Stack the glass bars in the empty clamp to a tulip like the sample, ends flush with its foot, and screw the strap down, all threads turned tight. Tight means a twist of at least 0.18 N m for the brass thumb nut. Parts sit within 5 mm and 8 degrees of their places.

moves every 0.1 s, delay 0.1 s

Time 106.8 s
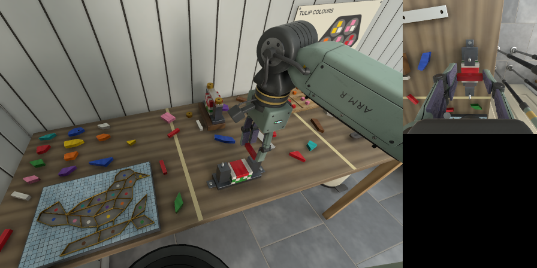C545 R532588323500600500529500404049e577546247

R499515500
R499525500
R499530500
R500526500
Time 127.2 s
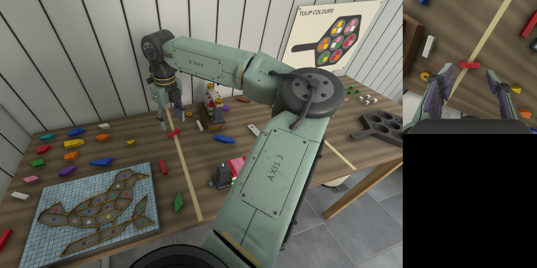C545 R472604368501600499432500427062e542546311

hold
hold
R500506500
R499512500
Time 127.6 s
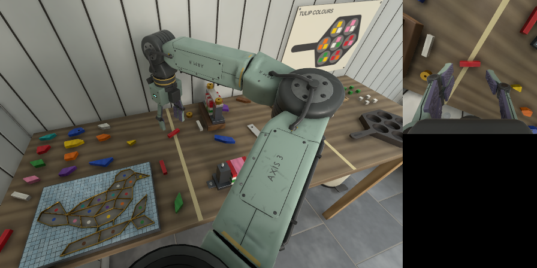C545 R472604368500600500431500427062e542546311

R500520500
R500524500
R500521500
R500514500
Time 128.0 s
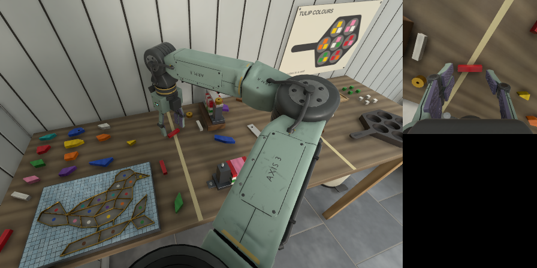C545 R471613368500600500431500427062e543551312

R500507500
hold
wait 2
R500500500500500500482
hold
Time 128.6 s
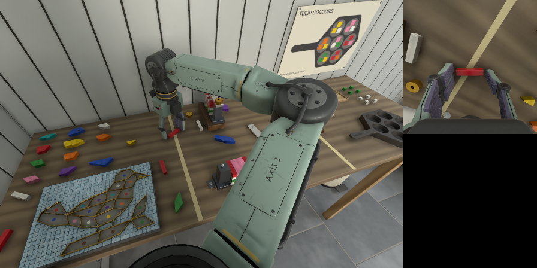C545 R471615368500600500432500427062e543551313

hold
hold
hold
hold
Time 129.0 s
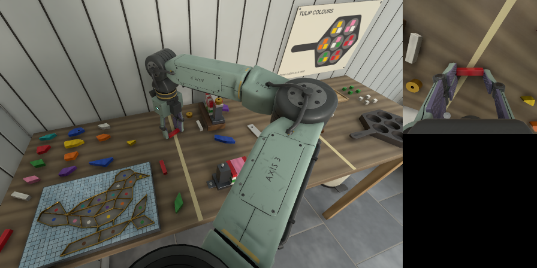C545 R471615368500600500432500427049e543551313

R500500501500500500493
R500500501500500500504
R500500500
hold
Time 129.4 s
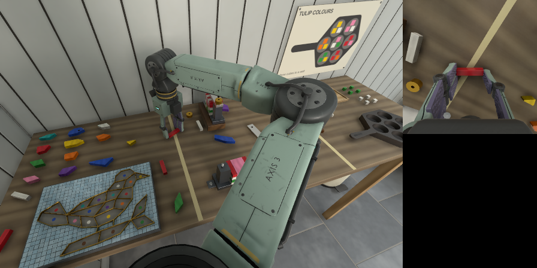C545 R471615368500600500432500427049e543551313

R500496500
R500488500
R503477497500498500500
R509466493500495499500
R519464485500490500500
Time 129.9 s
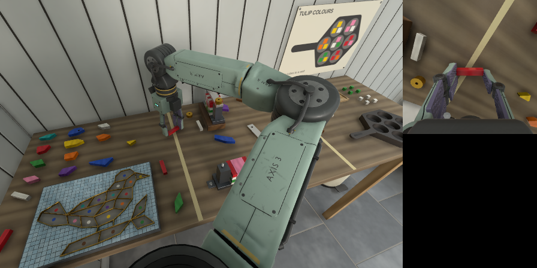C545 R472610368500600500432500426049e543549312

R531473476500484500500
R539482470499480500500
R541486468499479500500
R541487467499479500500
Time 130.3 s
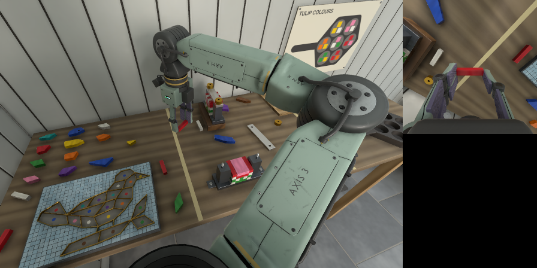C545 R483598359500600501449501414049e553545301

R542487467499479499500
R542487467499478499500
R542487467499478500500
R541488468499478500500
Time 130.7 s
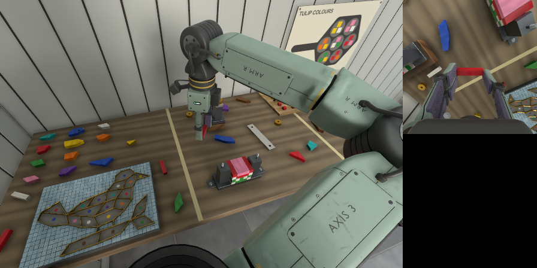C545 R500592345500600501478501403049e566547285

R542490467499478499500e520502453
R542494467499478499500e516492445
R542497467499478499500e513494444
R535499473499482500500e509501455
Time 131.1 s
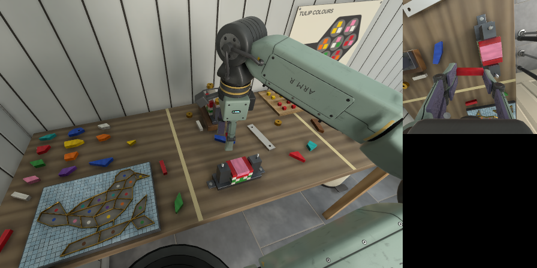C545 R520588329500600501513501401049e576549258

R524500481499487500500e504497466
R514501489499492500500e500493478
hold
hold
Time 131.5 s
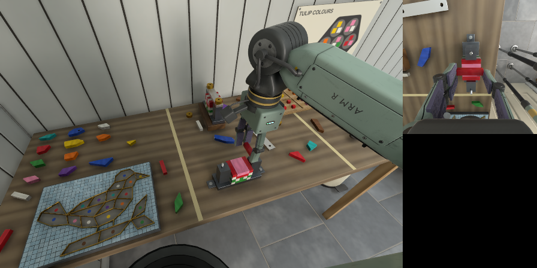C545 R529588322500600500530500404049e577547248

R500500500
hold
R500502500
R499507500
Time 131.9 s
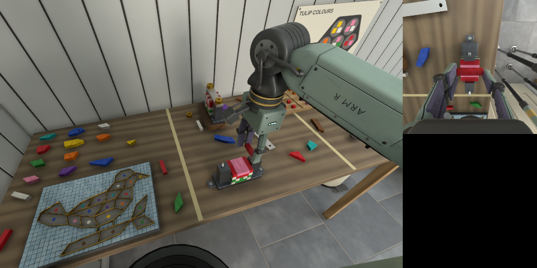C545 R529588322500600500530500404049e577547248

R499515500
R499522500
R499523500501500500500
R500518500
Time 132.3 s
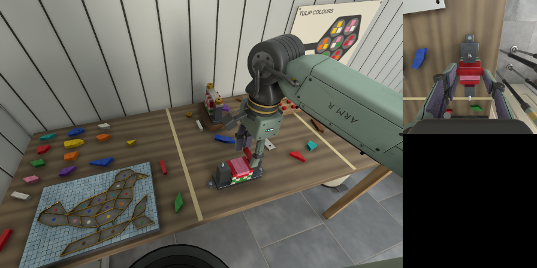C545 R529595322500600499529500404049e578551248

R501511500
R502506501
R502503501
hold
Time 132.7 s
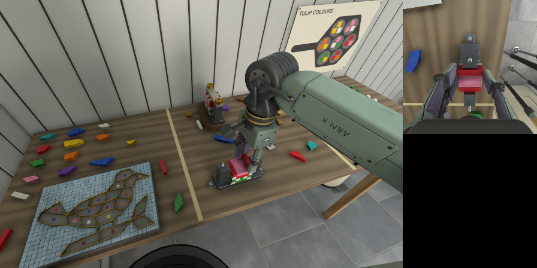C545 R529600322500600500529500404049e579553248

hold
R501500500500500500510
hold
hold
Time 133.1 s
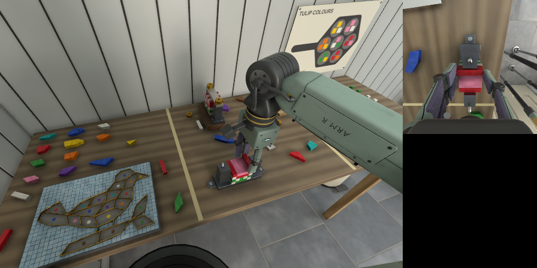C545 R529600322500600500529500404053e579553248

hold
hold
hold
R500496500
R500488500
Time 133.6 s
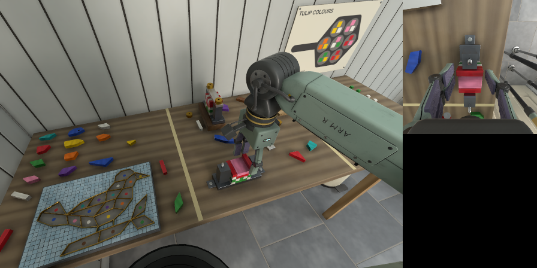C545 R529599322500600500529500404059e579553248

R496477500500501500497
R491465499500503500500
R478468498500508500500e489471507
R461484496500515500500e488472514
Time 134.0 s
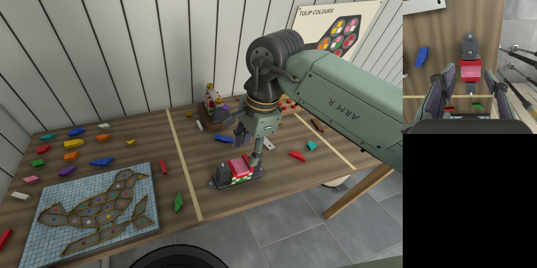C545 R527588322500600500526500403056e577548249

R449500495500520500500e491487527
R446506495500521500500e492497537
R446507494499521501500e490499541
R446507494500521501500e487499544
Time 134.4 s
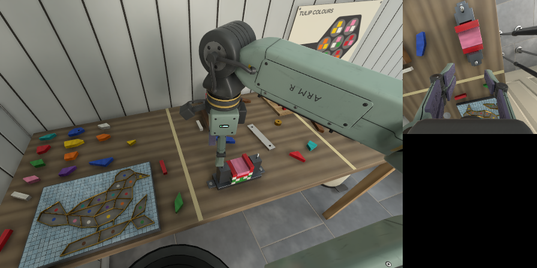C545 R506588320501600500498500400056e573541259

R445507494500522501500e483500547
R444507494500522501500e479504553
R446507495500521501500e475503552
R446507495500521501500e470505553
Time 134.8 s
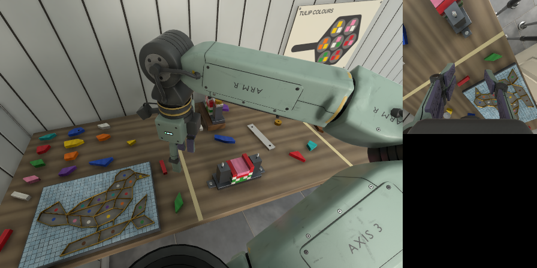C545 R480591317501600500464500407056e563540285

R445507494500522501500e464506553
R446507494500522501500e459507550
R445506494500522501500e455503545
R445506495500522501500e451504542
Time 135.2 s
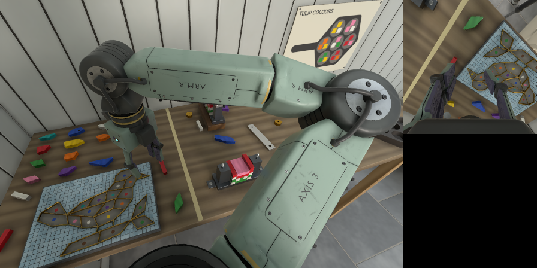C545 R460594315501600500440500420056e551542301

R447506495500521500500e450506538
R447507495500521500500e447505533
R447507494500521501500e447506527
R446506495501522501500e446506523
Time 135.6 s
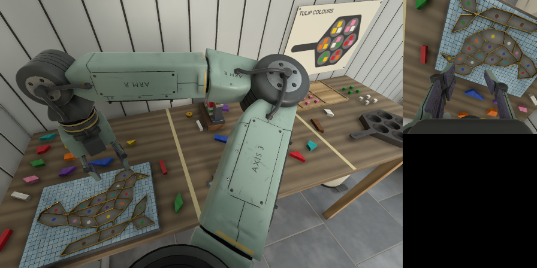C545 R434597313501600500417500445056e524544320

R445507494501522501500e445499516
R446507495500521501500e445501512
R447506495500521501500e446506510
R445506495500522501500e445505506
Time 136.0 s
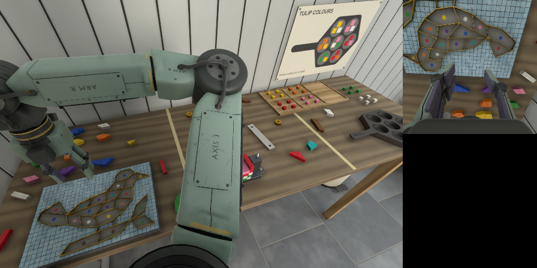C545 R411599311501600500404501473056e500545327

R445507495501522501500e446500500
R447506495501521501500
R447506495500521501500
R447506496500521501500
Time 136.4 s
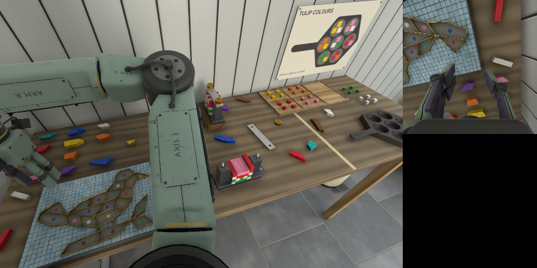C545 R388602308501600499400501504056e476545326

R455505497501518501500
R468503498501513501500
R483502499501507501500
R494501501
